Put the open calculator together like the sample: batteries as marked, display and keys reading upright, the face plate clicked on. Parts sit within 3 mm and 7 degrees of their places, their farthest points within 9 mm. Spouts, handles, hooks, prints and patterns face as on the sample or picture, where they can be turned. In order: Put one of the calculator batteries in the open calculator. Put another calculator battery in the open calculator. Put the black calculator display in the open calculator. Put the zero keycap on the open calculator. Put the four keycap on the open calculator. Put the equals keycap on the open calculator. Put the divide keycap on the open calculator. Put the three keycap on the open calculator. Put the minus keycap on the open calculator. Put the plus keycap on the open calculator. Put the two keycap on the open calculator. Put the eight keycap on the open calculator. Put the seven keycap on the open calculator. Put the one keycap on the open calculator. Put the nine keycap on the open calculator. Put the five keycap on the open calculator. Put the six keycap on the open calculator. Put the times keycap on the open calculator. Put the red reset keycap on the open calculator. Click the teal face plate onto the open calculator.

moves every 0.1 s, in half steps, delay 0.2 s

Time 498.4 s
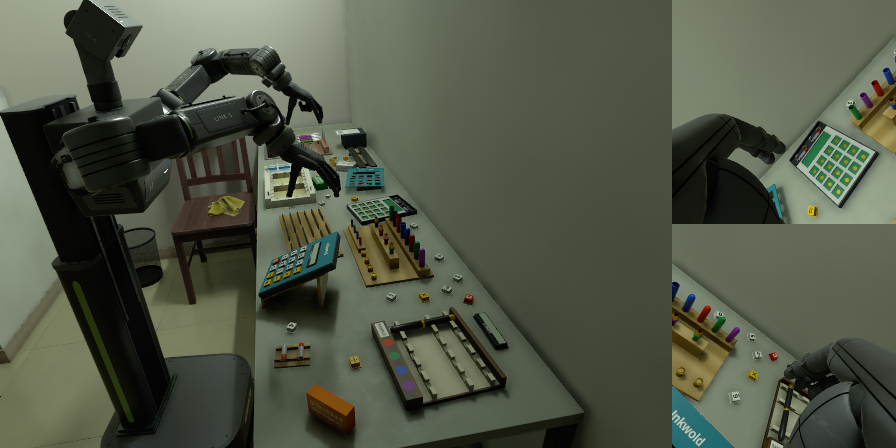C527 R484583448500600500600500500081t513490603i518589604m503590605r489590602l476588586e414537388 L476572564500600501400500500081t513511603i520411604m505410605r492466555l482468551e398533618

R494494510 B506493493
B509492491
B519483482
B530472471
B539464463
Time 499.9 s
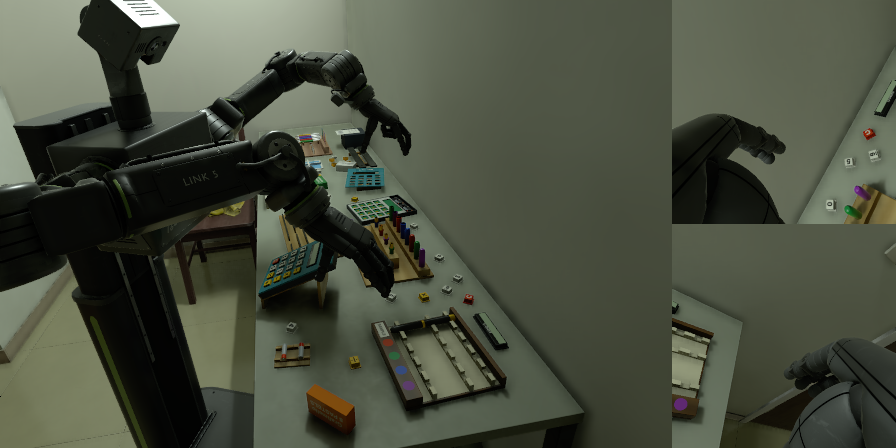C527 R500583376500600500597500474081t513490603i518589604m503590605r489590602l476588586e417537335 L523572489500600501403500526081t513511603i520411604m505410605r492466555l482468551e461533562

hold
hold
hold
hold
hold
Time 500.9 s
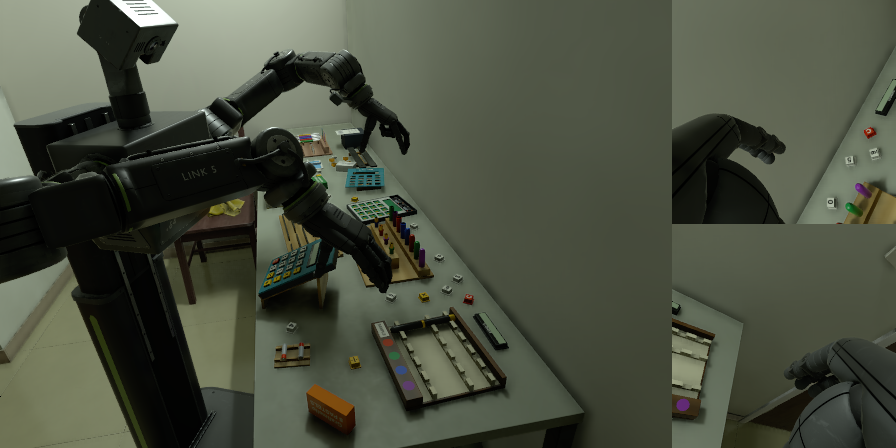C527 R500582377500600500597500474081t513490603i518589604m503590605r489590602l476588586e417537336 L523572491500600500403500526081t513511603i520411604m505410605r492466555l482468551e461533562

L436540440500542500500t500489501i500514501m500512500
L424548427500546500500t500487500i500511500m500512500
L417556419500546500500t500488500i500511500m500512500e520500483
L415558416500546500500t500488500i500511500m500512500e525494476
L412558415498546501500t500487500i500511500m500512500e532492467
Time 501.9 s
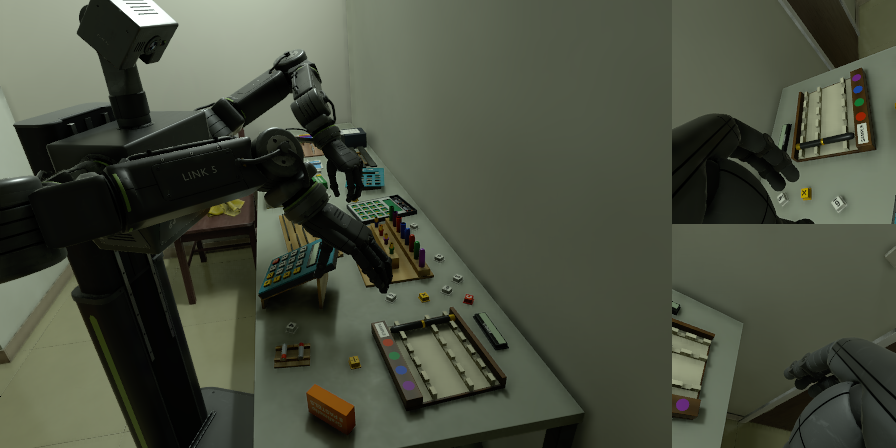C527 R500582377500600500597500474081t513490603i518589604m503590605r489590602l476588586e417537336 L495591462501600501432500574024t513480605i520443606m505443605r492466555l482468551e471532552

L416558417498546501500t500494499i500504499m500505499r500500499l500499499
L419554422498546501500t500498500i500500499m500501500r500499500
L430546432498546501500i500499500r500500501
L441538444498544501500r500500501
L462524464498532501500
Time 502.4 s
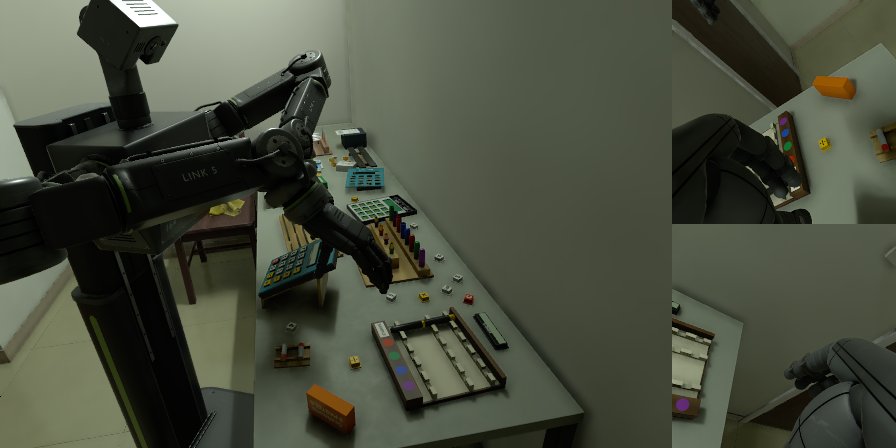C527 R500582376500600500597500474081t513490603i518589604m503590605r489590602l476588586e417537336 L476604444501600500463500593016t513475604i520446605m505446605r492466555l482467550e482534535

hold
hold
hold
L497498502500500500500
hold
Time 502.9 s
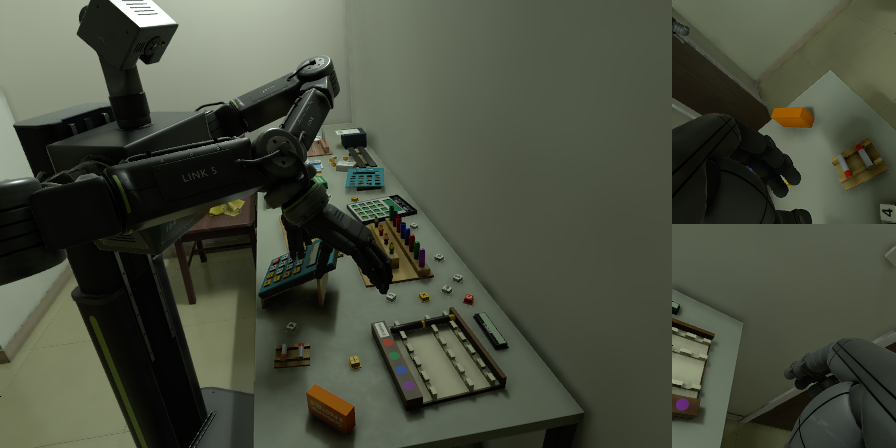C527 R500582377500600500597500474081t513490603i518589604m503590605r489590602l476588586e417537336 L471607439500600500477500597017t513475605i520445605m505446605r492466556l482467550e485536529

hold
L500506496500516500500e499490491
L499514491500532500500
L501522486500546500500
L500526481500550500500
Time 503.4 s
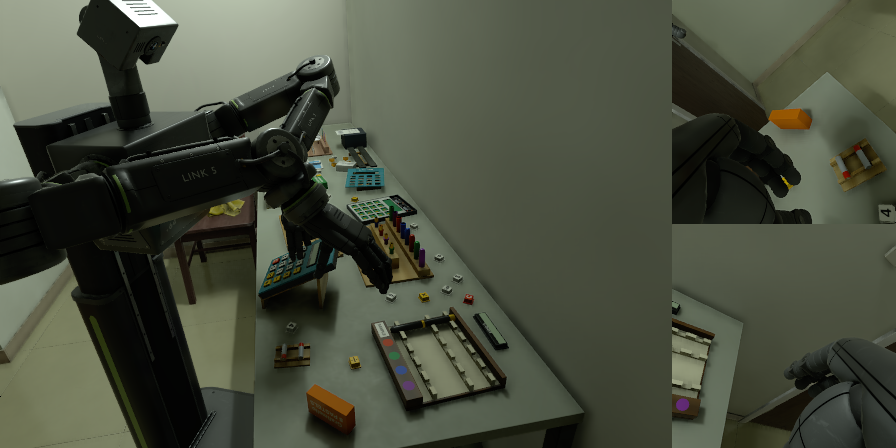C527 R500582377500600500597500474081t513490603i518589604m503590605r489590602l476588586e417537336 L471608438500600500484500599017t513475605i520445605m505446605r492466556l482467550e485534528

L502530476500550500500
L501534474499548498500
L502538471497548499500
L502542471497550499500
L500542469498550501500
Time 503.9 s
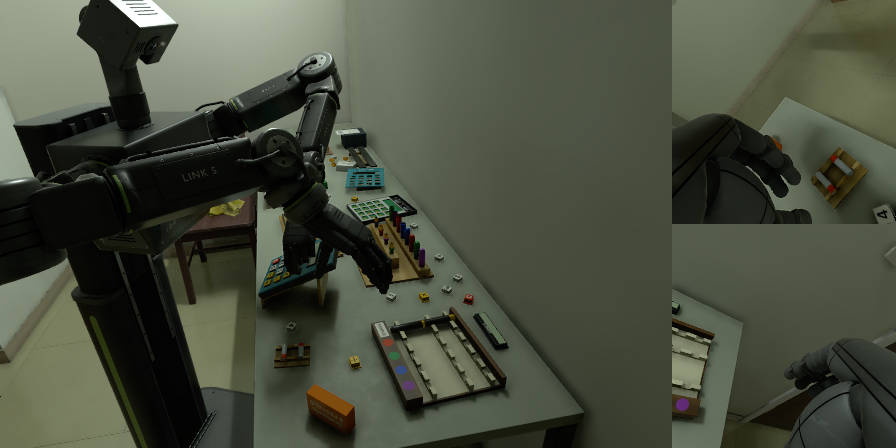C527 R500582376500600500597500474081t513490603i518589604m503590605r489590602l476588586e417537336 L472615433500600501520499598017t513475605i520445605m505446605r492466556l482467550e487535520

L499542470500550500500
L499542470500550500500
L500542469499550498500
L500542469497550499500e510574454
L502540471497550499500e506562448
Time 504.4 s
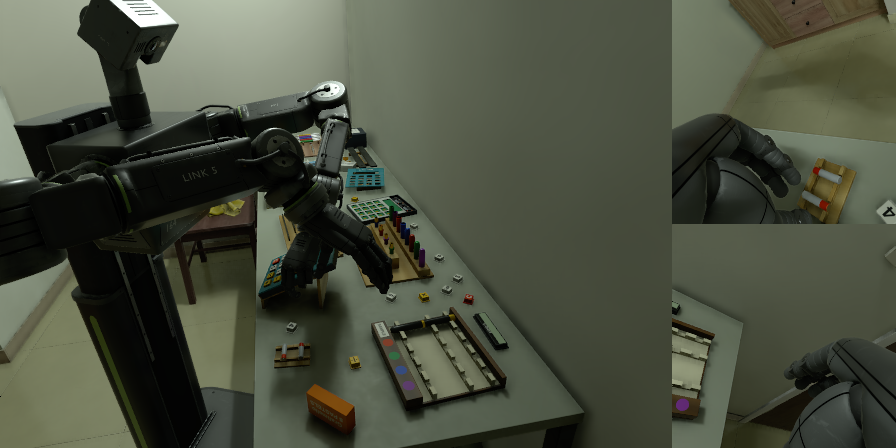C527 R500582376500600500597500474081t513490603i518589604m503590605r489590602l476588586e417537336 L473624426500600501554500584017t513475605i520445605m505446605r492466556l482467550e492553513

L502540471499550498500
L502540471499550498500
L502538471500550500500
L501536474500550500500
L500534477500548500500
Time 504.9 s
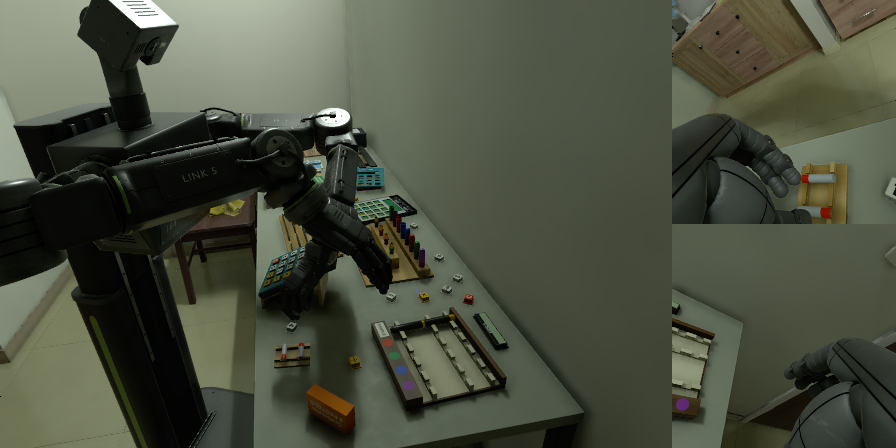C527 R500582376500600500597500474081t513490603i518589604m503590605r489590602l476588586e417537336 L473633420500600500581500559017t513475605i520445605m505446605r492466556l482467550e493565501

L501530478499548498500
L499530482499548498500e484528437
L499528487499550498500e482522439
L498526492499550498500e481518441
L498524497500546500500e482510446
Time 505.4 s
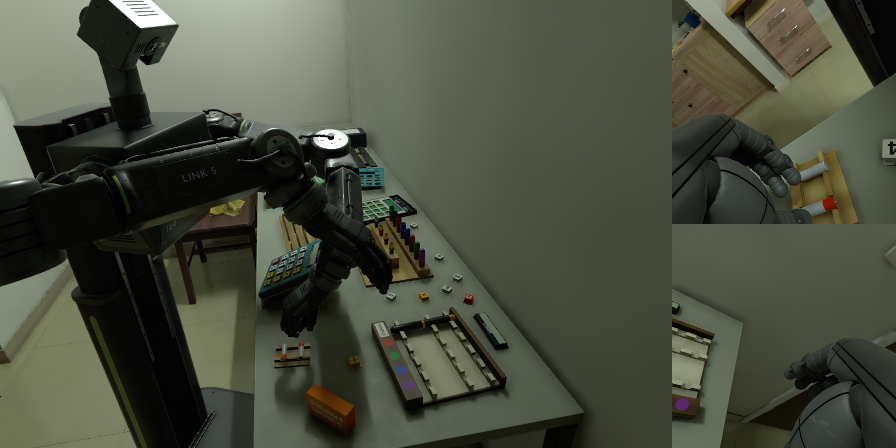C527 R500582376500600500597500474081t513490603i518589604m503590605r489590602l476588586e417537336 L474641415500600500597500522017t513476605i520445605m505446605r492466556l482467550e490573488

L498514501500532500500e488502460
L499506503
L499500503499506498500
hold
hold
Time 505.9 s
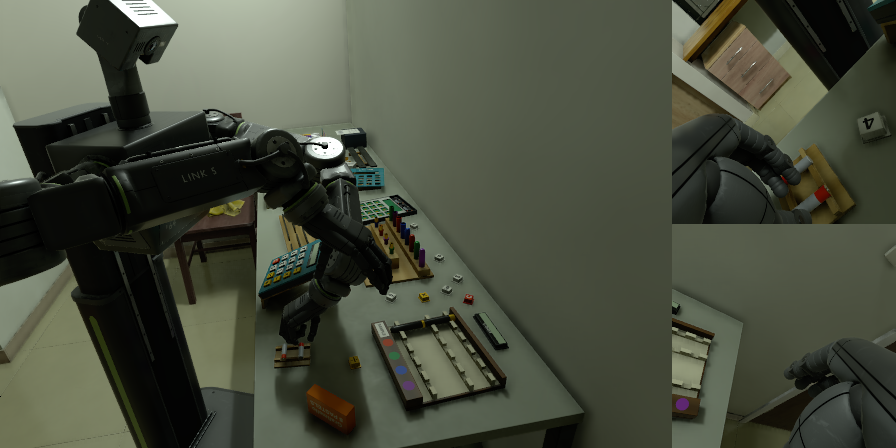C527 R500582376500600500597500474081t513490603i518589604m503590605r489590602l476588586e417537336 L474643414500600500600500505017t513476605i520445605m505446605r492466556l482467550e487574481

hold
hold
hold
L498498504
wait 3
L493516500
L486532497500502500500
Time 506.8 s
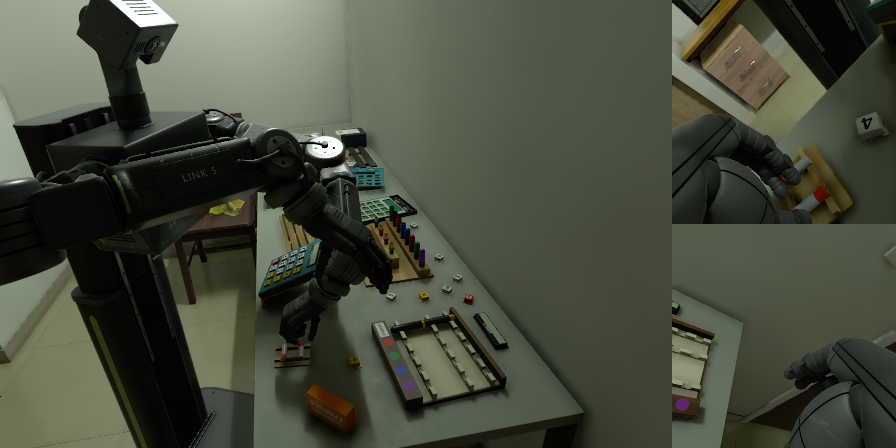C527 R500582376500600500597500474081t513490603i518589604m503590605r489590602l476588586e417537336 L474643414500600500600500504017t513476605i520445605m505446605r492466556l482467550e488574481

L487538498
L493532500t500497500i500503500m500503500
L497522502t500494500i500505500m500505500
Li500506500m500505500
Lt500495500i500506500m500506500
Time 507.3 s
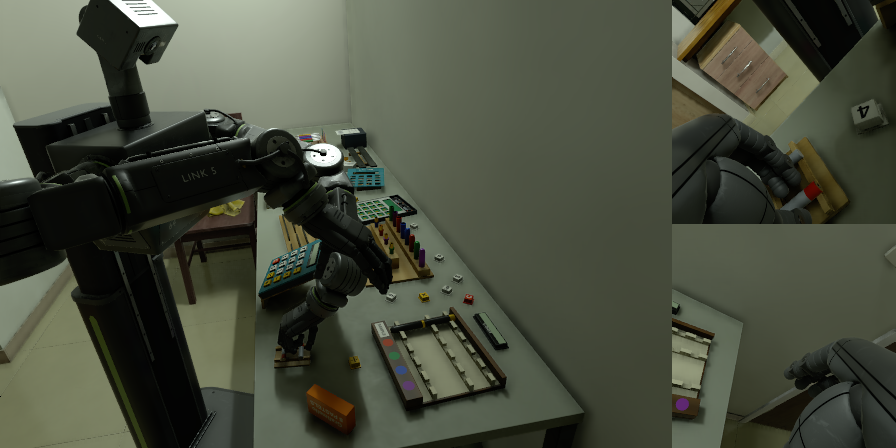C527 R500582376500600500597500474081t513490603i518589604m503590605r489590602l476588586e417537336 L472650414500600500600500504013t513473605i520447606m505448605r492466556l482467550e486578479

L498500501t500495500i500506500m500506500
Lt500498499i500502499m500501499
Lt501493497i499502498m500502498r500500499
Lt501488496i499503498m499503497r500500497l500500498
Lt501489496l501500498
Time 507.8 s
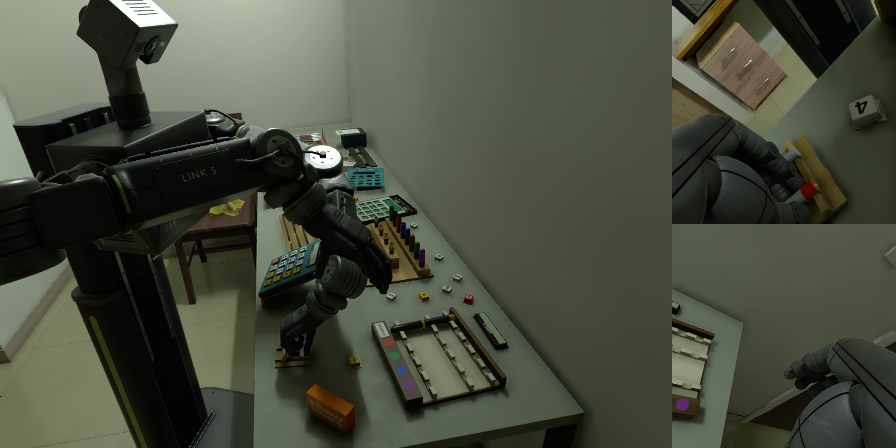C527 R500582376500600500597500474081t513490603i518589604m503590605r489590602l476588586e417537336 L472650414500600500600500504007t513471605i520452605m506452605r492466556l482467550e486579479

L503488505500496500500t501491497i499505499
L512470512500488500500r500500498l501500498
L530458524500478500500i499506498m500505498r500500498
L552458537500466500500e523470563
L570464547500458500500r500500498l500500498e523472570
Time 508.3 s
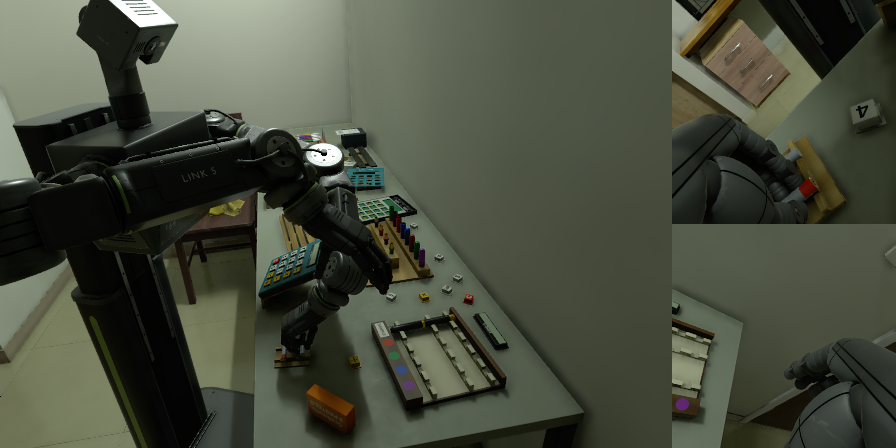C527 R500582376500600500597500474081t513490603i518589604m503590605r489590602l476588586e417537336 L475646416500600500599500512005t513470604i520451606m505451605r492466552l483467546e487577482

L578470554500452500500e520478577
L582474556500452500500e515480577
L582476556500452500500t500491497i500504498r500500498l500500498e512480572
L580476557500452500500
L580476560500452500500
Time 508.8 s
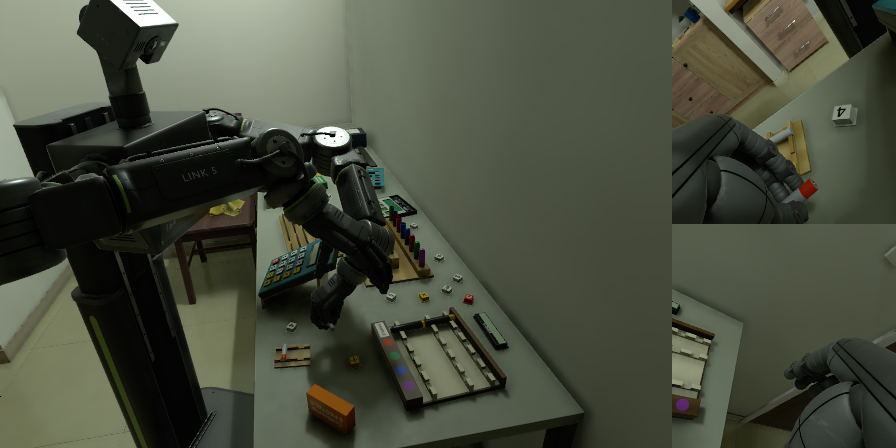C527 R500582376500600500597500474081t513490603i518589604m503590605r489590602l476588586e417537336 L492640426500600500590500544005t513470604i520452605m505452605r492467549l482467544e492571498

L574476566500452500500
L567476574500452500500i499504499m500504498r500499499l500499500
L554478584500452500500e491480591
L542480591500452500500e485476597
L531482596500454500500e479476601
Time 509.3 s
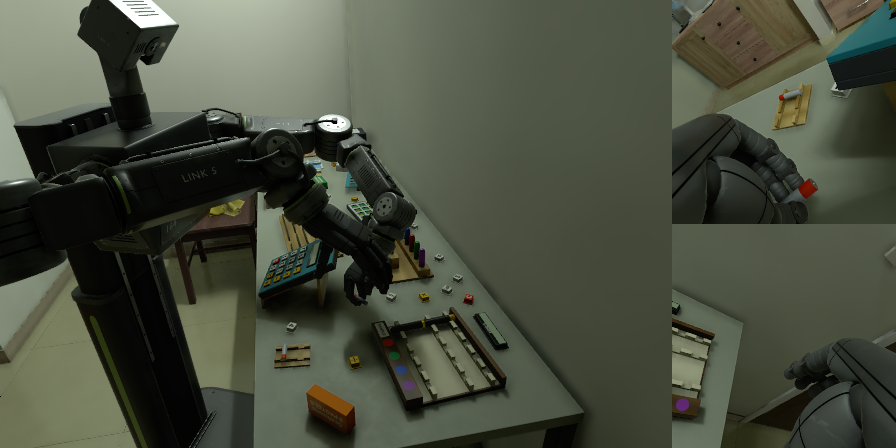C527 R500582376500600500597500474081t513490603i518589604m503590605r489590602l476588586e417537336 L506636439500600500571500571006t512470604i520451605m505451605r492466548l482466543e492568516

L523482598500454500500r499499499l500499499e471478603
L520484600500452500500e466480599
L520482600500452500500
L520484600500452500500
L520484600500452500500
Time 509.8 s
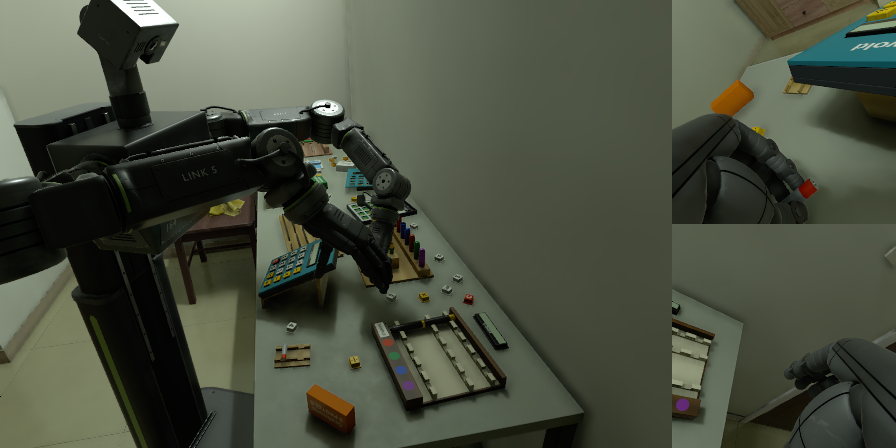C527 R500582377500600500597500474081t513490603i518589604m503590605r489590602l476588586e417536336 L512632460500600500542500591006t512470604i520451605m505451605r491465547l482465542e486562538

L520484600502452499500
L518484601500452500500e447484576
L517484599500454500500
L519482598500454500500
L519482598500452500500
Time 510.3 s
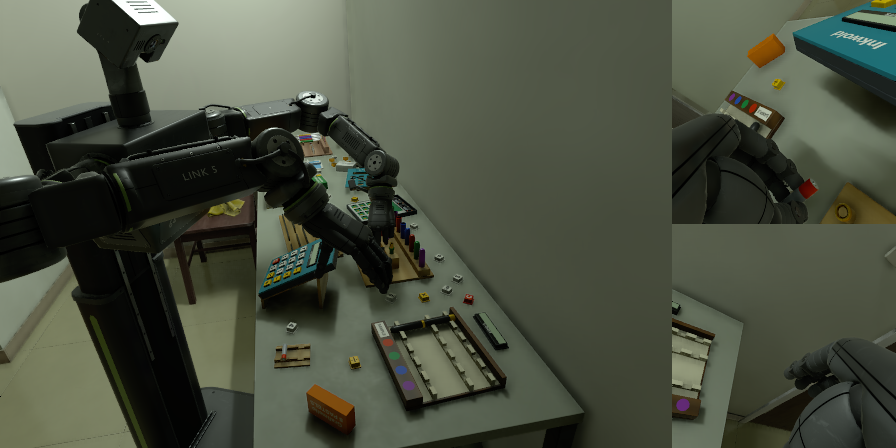C527 R500582377500600500597500474081t513490603i518589604m503590605r489590602l476588586e417537336 L517629481500600500507500600005t512470604i520451605m505451605r491465547l482465542e474559556

L519484598501452502500t502491497r500499500
L520484600501452502500
L519484598502452499500
L519484598502452499500
L519482598502452499500
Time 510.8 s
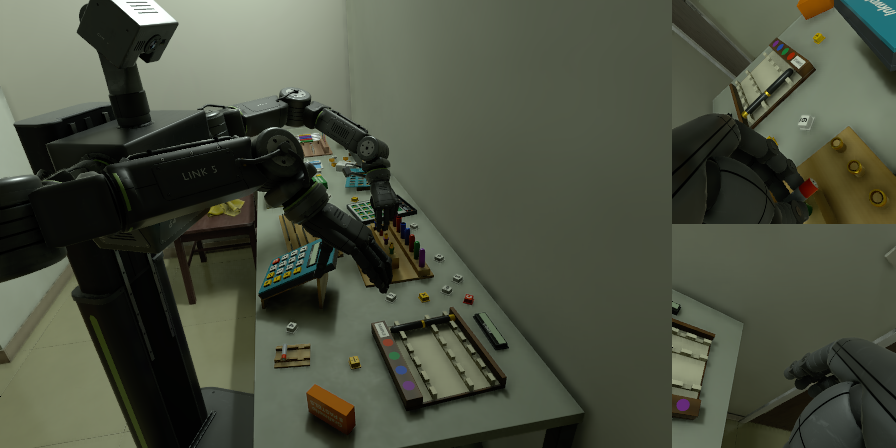C527 R500582377500600500597500474081t513490603i518589604m503590605r489590602l476588586e417537336 L522625505500600500469500595005t513469604i520451605m505451605r491464547l482465542e461559568

L519482598500452500500
L517482599500452500500
L519484598500452500500
L518484596502452499500
L519484591502452499500
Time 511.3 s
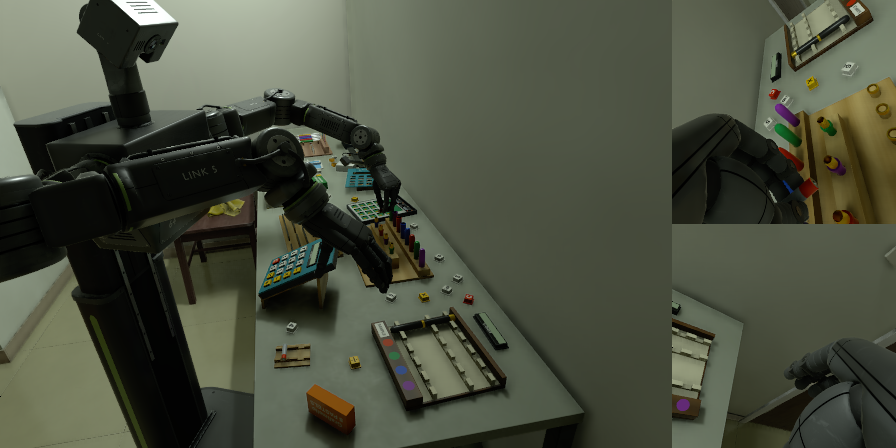C527 R500582377500600500597500474081t513490603i518589604m503590605r489590602l476588586e417537336 L526622523500600499440501580005t513469604i520451605m505451605r491464547l482465542e449560575

L518484582502452499500
L516486563500462500500
L510492536500476500500
hold
hold
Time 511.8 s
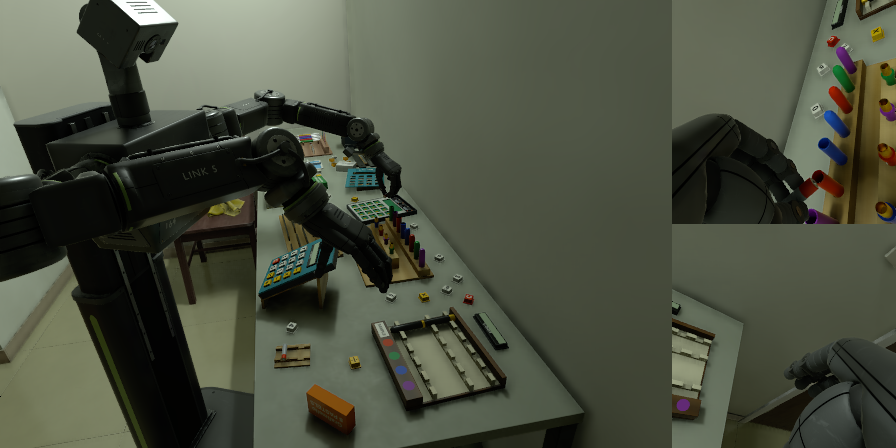C527 R500582377500600500597500474081t513490603i518589604m503590605r489590602l476588586e417537336 L530619539500600499419500559005t513469604i520451605m505451605r491464547l482465542e443560577

hold
L496498498
B499501499
B492505492
B480513479
Lt500491498i499506499m500504499 B467522465
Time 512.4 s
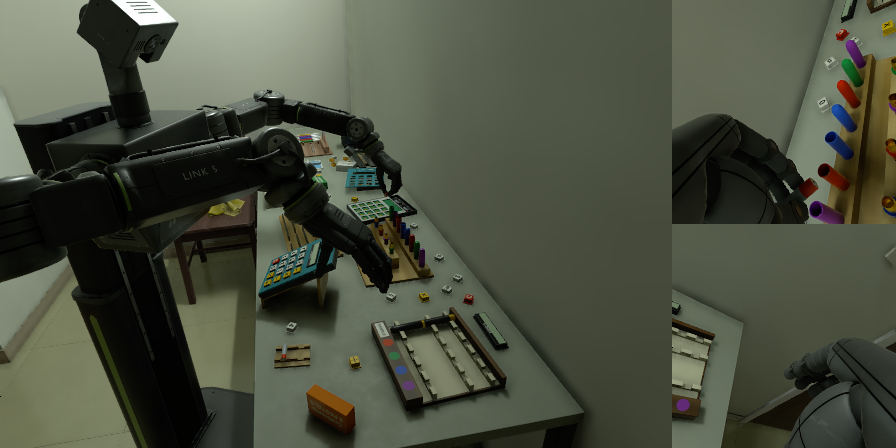C527 R500582377500600500597500474081t513490603i518589604m503590605r489590602l476588586e415537336 L530620540500600500418500558005t513469604i520451605m505451605r491464547l482465542e443560578

B458529456
B455531453
L498500504500500500500 B458529456
B467522465
L506502494 B480514478
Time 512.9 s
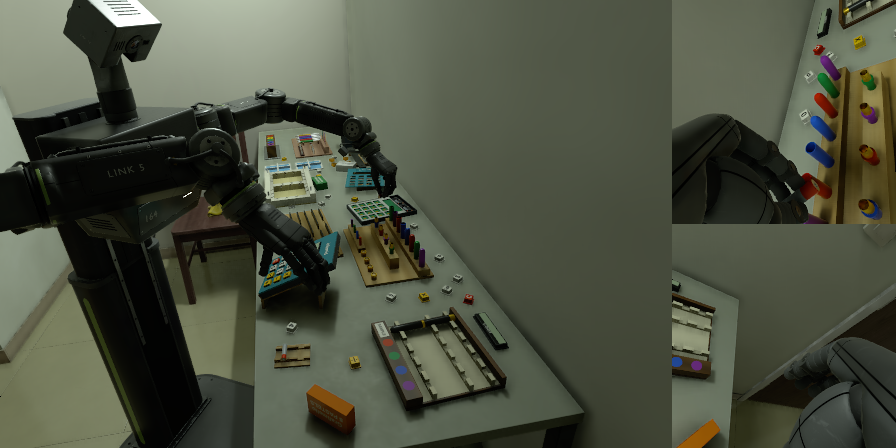C527 R471581380500600500592500461081t513490603i518589604m503590605r489590602l476588586e381537352 L524619537501600499427501568005t512470605i520452606m506451606r491464547l482465542e444561587

hold
hold
L501500495
Lt502491497
hold
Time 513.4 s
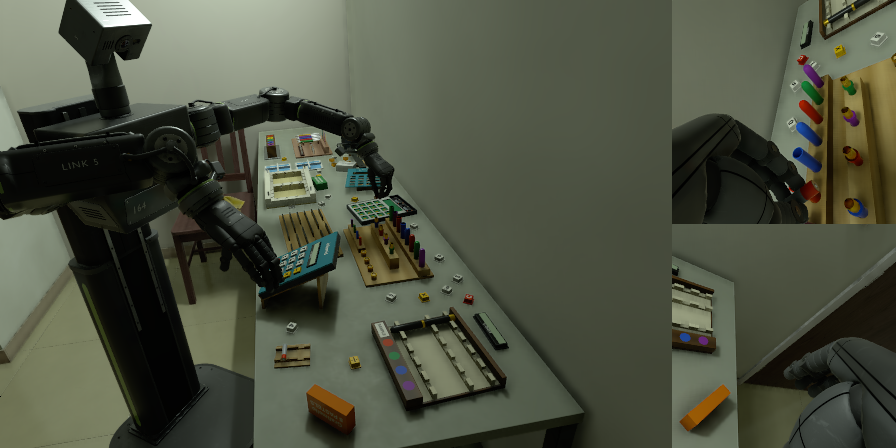C527 R463583381500600500590500456081t513490603i518589604m503590605r489590602l476588586e373537357 L524620535500600500431500572005t512470605i520452606m506451606r491464547l482465542e446560589

hold
hold
hold
L506506515498484501500
L516514535497468502500
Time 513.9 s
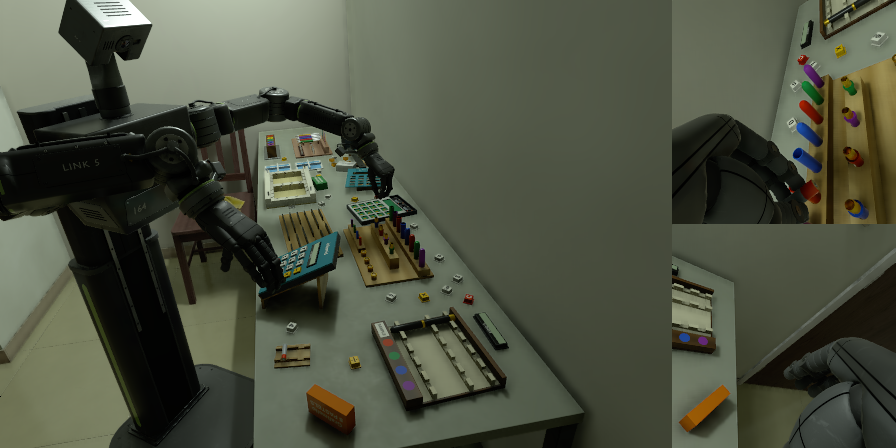C527 R463582382500600500590500456081t513490603i518589604m503590605r489590602l476588586e373537357 L523620536500600500431500572005t513470605i520452606m506451606r491464547l482465542e445560590

L526524559497456502500
L533528571497452502500
L539530581497452502500
L541530585495452503500
L543528588494452501500
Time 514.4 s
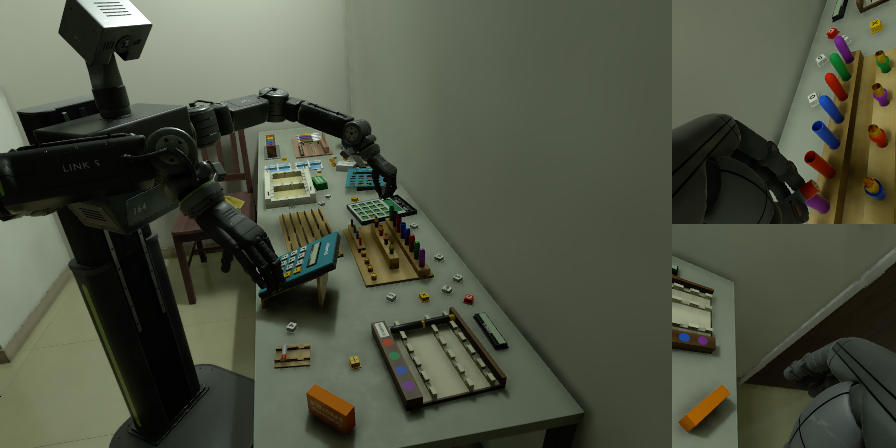C527 R463582382500600500590500456081t513490603i518589604m503590605r489590602l476588586e373537357 L529625547498600497413500550005t513470605i520452606m506451606r491464547l482465542e445561590

L541528589496450500500
L542528591496450500500
L541530589496450500500
L539536586496452500500
L537542583497452499500
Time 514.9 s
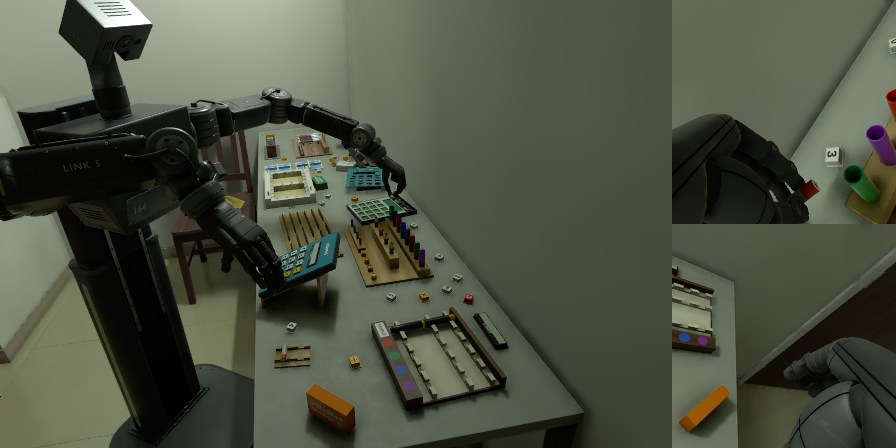C527 R463582382500600500590500456081t513490603i518589604m503590605r489590602l476588586e373537357 L538630564498600492402500520005t513470605i520452606m506451606r491464547l482465542e448562588

L534546573496452498500
L530546562496450498500
L520546546496450498500e535510470
L513542530496454498500e532508472
L507528517496468498500
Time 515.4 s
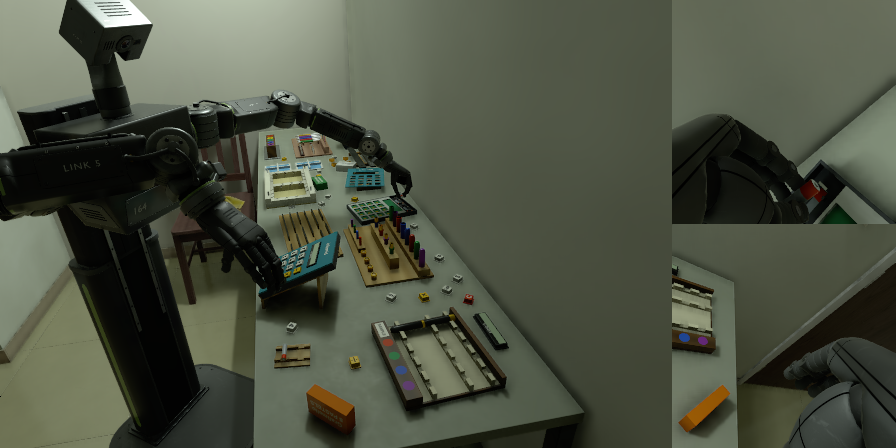C527 R463582382500600500590500456081t513490603i518589604m503590605r489590602l476588586e373537357 L546640580502599488401500484005t513470605i520452606m506451606r491464547l482465542e455564583

hold
L499502503500494500500
hold
hold
hold
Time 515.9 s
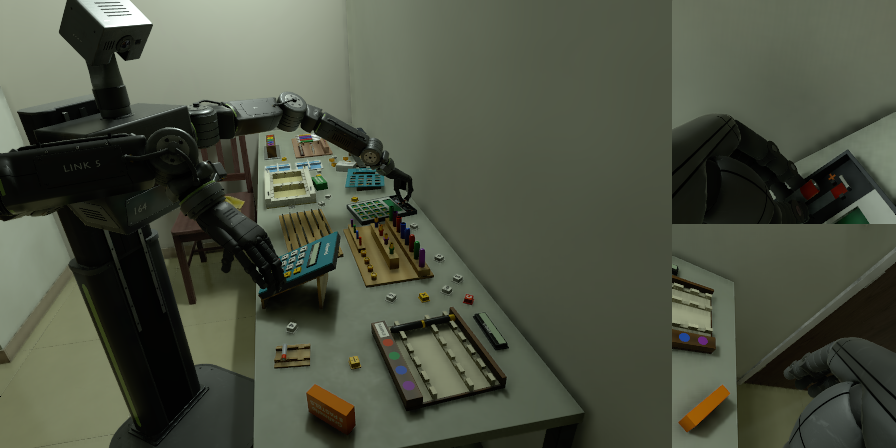C527 R463582382500600500590500456081t513490603i518589604m503590605r489590602l476588586e373537357 L547645583505599487406500467005t513470605i520452606m506451606r491464547l482465542e458565580

hold
hold
L495496496
Lt503491497i498505497
hold
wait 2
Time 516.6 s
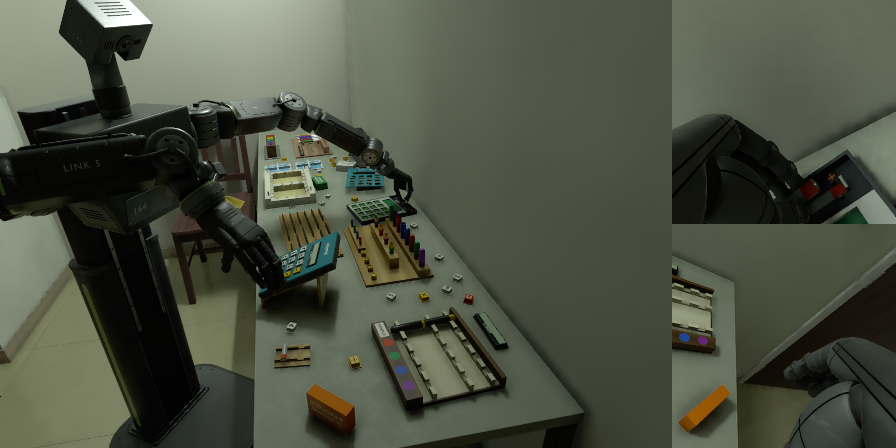C527 R463582382500600500590500456081t513490603i518589604m503590605r489590602l476588586e373537357 L547645582504599487406500467005t514470605i519452605m506452606r491464547l482465542e457565580

L505510488500508500500
L509522480500514500500
L509524483502514499500
L503520493t500493498i500504499m499502499
L498512501t500498500i500501500m500501500
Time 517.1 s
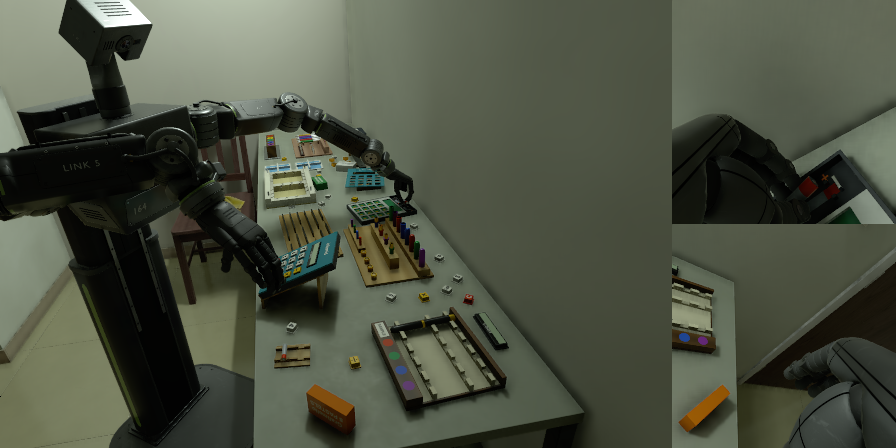C527 R463582382500600500590500456081t513490603i518589604m503590605r489590602l476588586e373537357 L548647580504599487404500471005t514470605i519451605m506452605r491464547l482465542e460567578

L497508502500502500500t500501500i500499500m500499500
Lt500501500m501498500
L497502499t500502499i500498499m500497500
Lt500503500i500498500m500496501
Lt499504500i500497500m500495501
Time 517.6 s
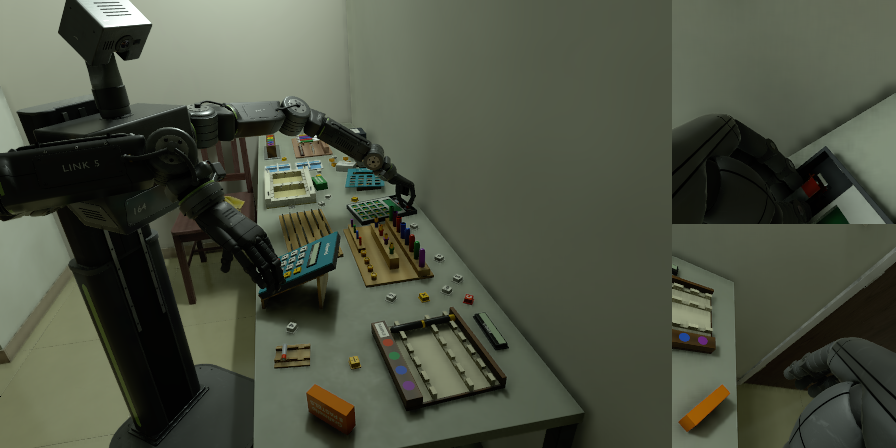C527 R463582381500600500590500456081t513490603i518589604m503590605r489590602l476588586e373537357 L549649580504599487403500474007t515471605i519449605m506452605r491464547l482465542e460568577

Lt499505500m500494501
Lm500493502
L497500499503498501500t499506501m501492502
L498496497509496504500
L498494497517494506500t499507502i500498500m501491503
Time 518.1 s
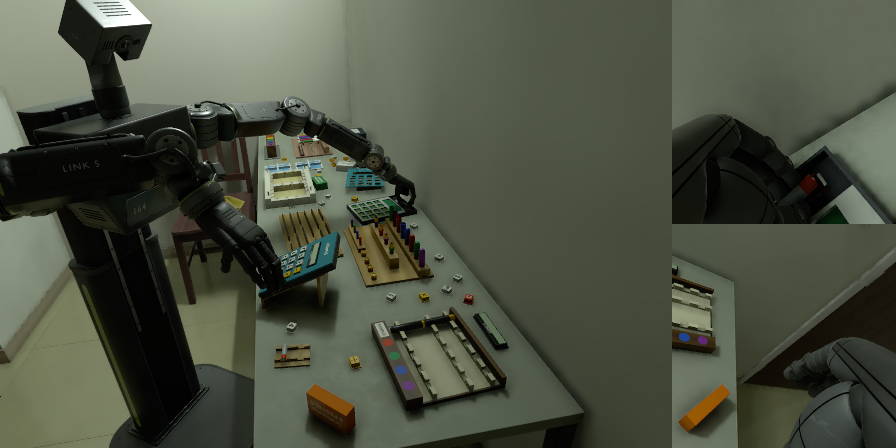C527 R463582381500600500590500456081t513490603i518589604m503590605r489590602l476588586e373537357 L549650580504599487403500474009t514471603i519448605m505451604r491464547l482465542e460568577

L500490496520492507500t499507502
L498486497519492505500t498499501i500504500m499501501r500502509l501503508
L498480497t499497500i501503500m499504500
L497478499t499495500i500504500m499506500
L497482499503498501500t500495500i500504500m500505500r500500502l500500502
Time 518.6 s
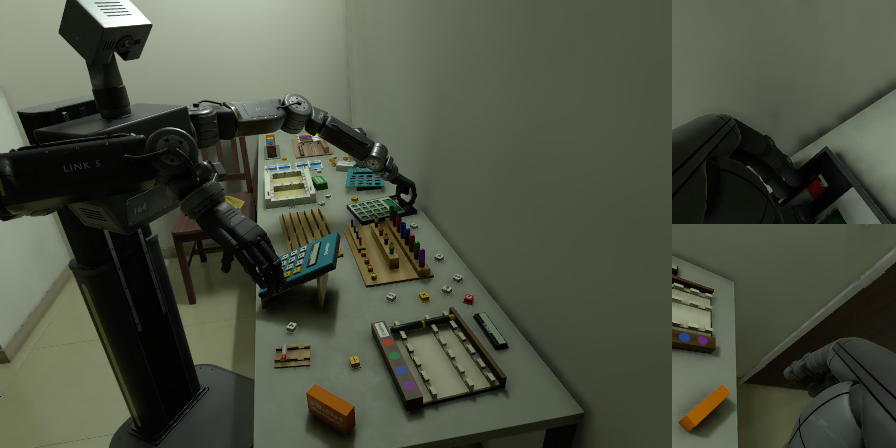C527 R463582382500600500590500456081t513490603i518589604m503590605r489590602l476588586e373537357 L549648580500600499405500469011t513472605i520449605m505448605r492466553l482468548e462565576

Lt500496500i500504500m500505500
L497500499t500496500i500504500m500505500
L499506498t500495500i500504500m500505500
L497512499i500504500
L497516499t500499499m500501499
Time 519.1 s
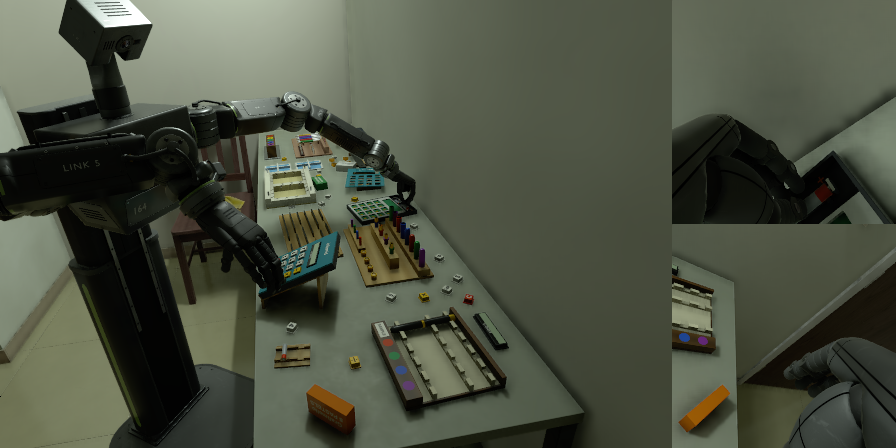C527 R463582382500600500590500456081t513490603i518589604m503590605r489590602l476588586e373537357 L549646580500600500405500468000t513466605i520453605m505456606r492466556l482468550e461565576

L497520499t500493498i499503499m500504498r500500499l500499499
L497524499t500491497i499503499m500506498r500500498l500500498
L495528499r500500497
L496532500l500500498
Lt501491497i499504499m498509496r500500498
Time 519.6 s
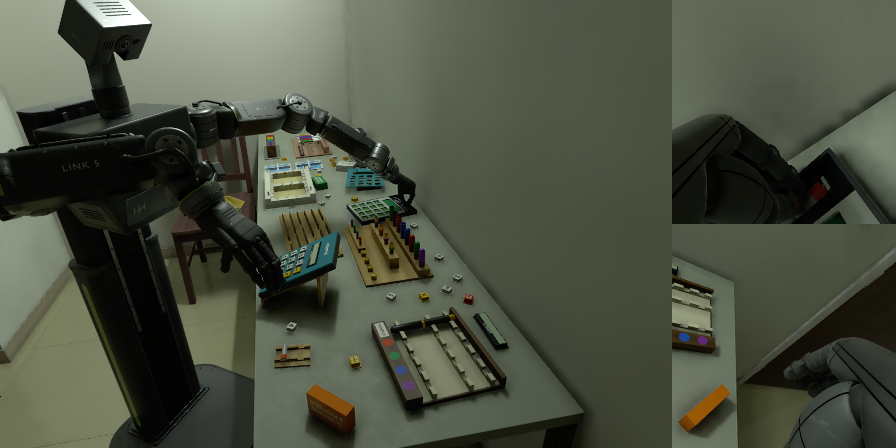C527 R462582381500600500590500456081t513490603i518589604m503590605r489590602l476588586e373536357 L549649580500600500405500468000t513464605i520456605m506454607r492466554l482467549e463566575

Lt501490496i499505498r500500498l501499498
Lt502493497i499503498m499508496r500499498
hold
hold
L496494493
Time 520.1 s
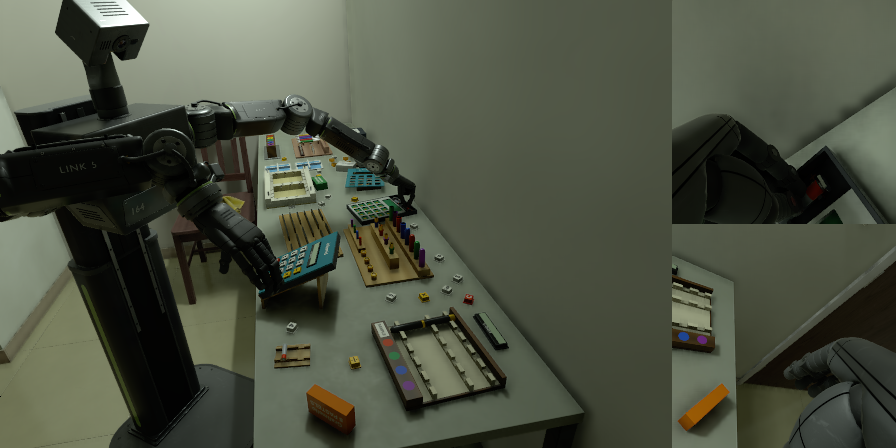C527 R462582381500600500590500456081t513490603i518589604m503590605r489590602l476588586e374537357 L549649580501600500405501468000t511463604i519455605m506454607r492466551l482466546e463567574

L496466481499502503500t502493498
L495438449498504501500t501498499i500501500m499505497r500500501l500500501
L492416416500504500500t501507501i501494501m499496499r500500502
L490412390500504500500t500513500i501490500m500490499r500500503
L490416378500504500500t500512501i500491500l500500501
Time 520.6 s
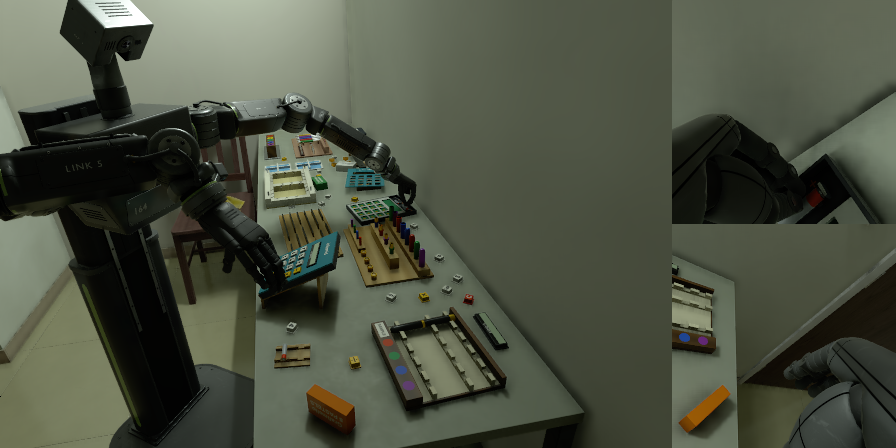C527 R463582382499600500590500456081t513490603i518589604m503590605r489590602l476588586e373537357 L549644575500600500405500469000t512463604i520455605m506456606r492466551l482466546e460563578

L494424376500506500500m500493500l500500501
L495428375r500500502l500500501
L495428375500506500500m499499500l500500501
L493428374l500500501
L484434372500504500500r500501501l500500501
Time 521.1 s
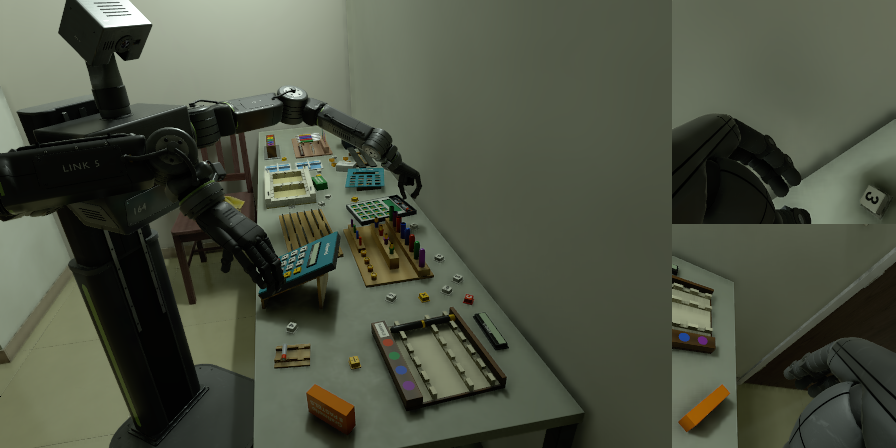C527 R463582382500600500590500456081t513490603i518589604m503590605r489590602l476588586e373537357 L548626547500600501404500473017t512475605i520446605m506445605r492466555l482466548e462559576

L476444370498504501500
L462460369498506501500e531480458
L450476369e534482452
L441486370500506500500l500501501e533484450
L435494371e535490445
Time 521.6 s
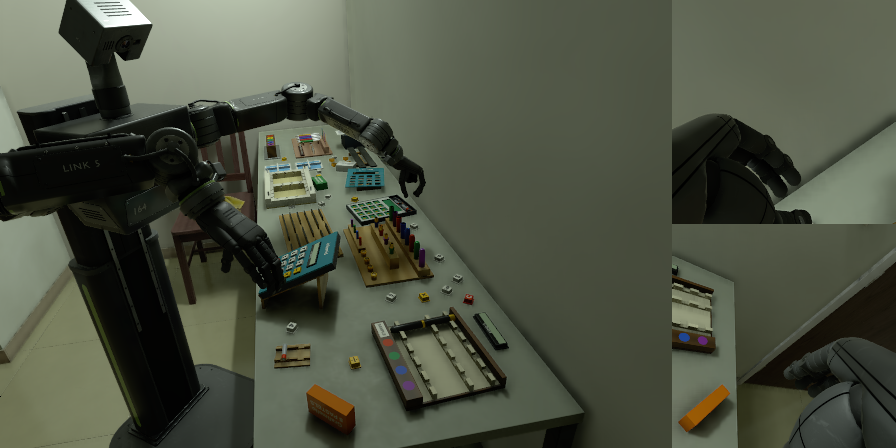C527 R463582382500600500590500456081t513490603i518589604m503590605r489590602l476588586e373537357 L543615522500600500403500476018t512476605i520446605m505445605r492467556l482466549e468554568

L433496372500506500500e537492436
L432500373e535482430
L432500373498504501500e536470416
L432500373498504501500e533456403
L432498373498506501500e530450389
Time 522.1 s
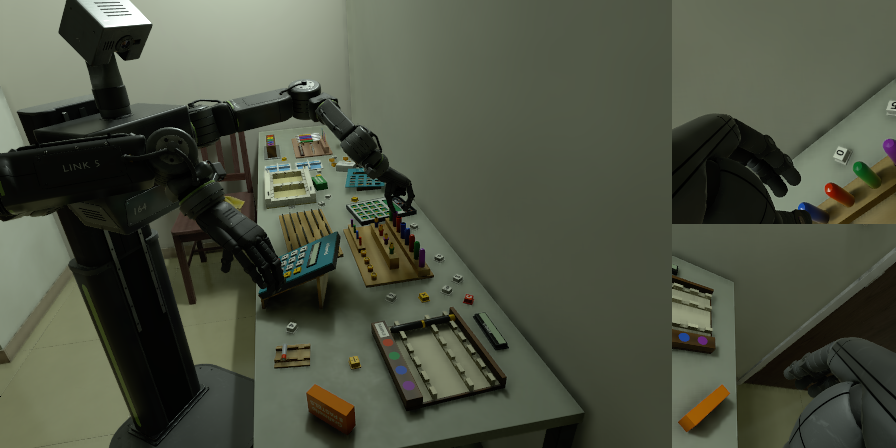C527 R463582382500600500590500456081t513490603i518589604m503590605r489590602l476588586e373537357 L530615495500600501402500479018t512476605i520446605m505445605r492467556l482467550e475551555

L433498375e524452383
L433498375500504500500e516454374
L433498375500504500500e506454366
L433500375500506500500e498462367
L429502377e488468365
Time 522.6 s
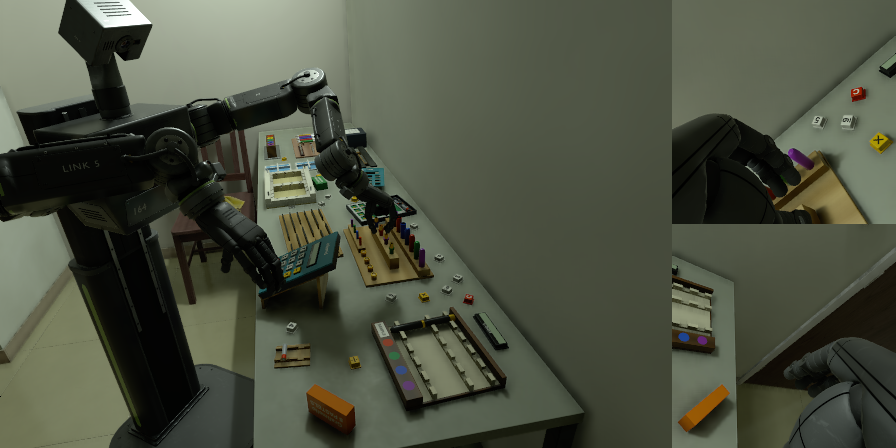C527 R463582381500600500590500456081t513490603i518589604m503590605r489590602l476588586e373536357 L516615468500600500402500482018t512476605i520446605m505445605r492467556l482467550e480541530

L422512381500506500500e481482370
L416524389e475492371
L409538401498506501500e469500377
L401550412e468514387
L399558420498504501500e467528397
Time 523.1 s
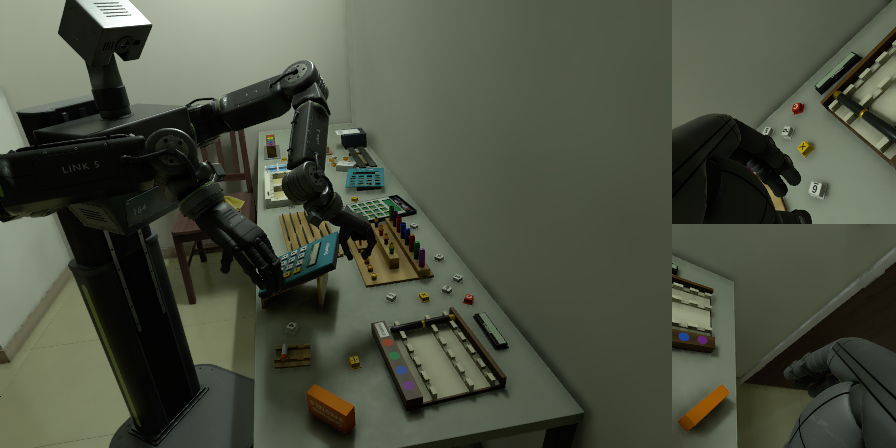C527 R463582381500600500590500456081t513490603i518589604m503590605r489590602l476588586e373536357 L498618440501600501401501485018t512476605i520446605m505445605r492467556l482467550e475536502

L397562424500504500500e469552404
L398562426500506500500e474576418
L398562426e474594425
L400562429498506501500e465584430
L407560434e454572427
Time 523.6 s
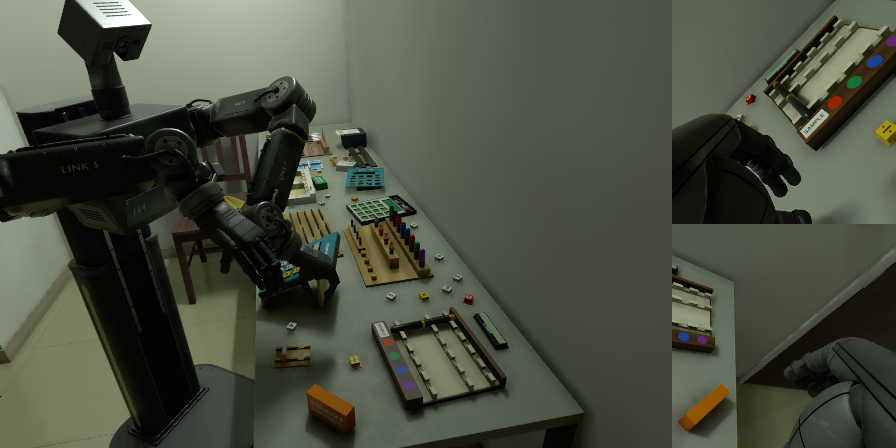C527 R462582381500600500590500456081t513490603i518589604m503590605r489590602l476588586e373536357 L479630425500600501401501489018t512476605i520446605m505445605r492467556l482467550e469547482

L423558445498504501500
L443552459498504501500
L467538480
hold
hold
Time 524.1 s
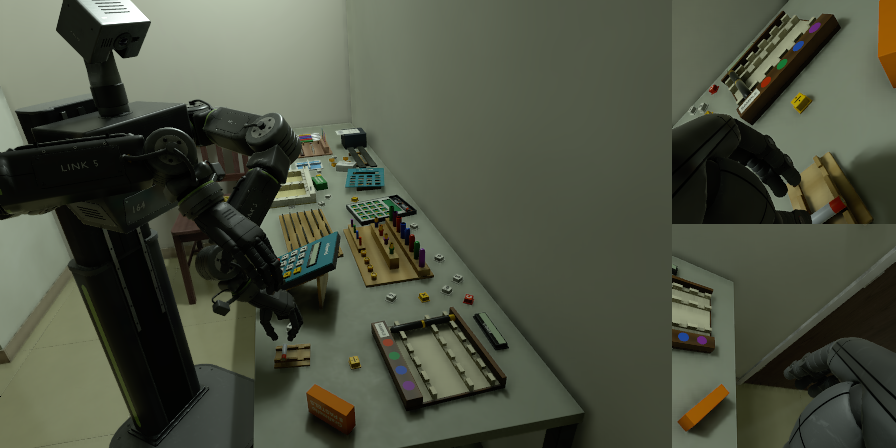C527 R462582381500600500590500456081t513490603i518589604m503590605r489590602l476588586e373536357 L462643412500600501400500491018t512476605i520446605m505445605r492467556l482467550e460560470

hold
hold
hold
hold
L499500503
L500500504
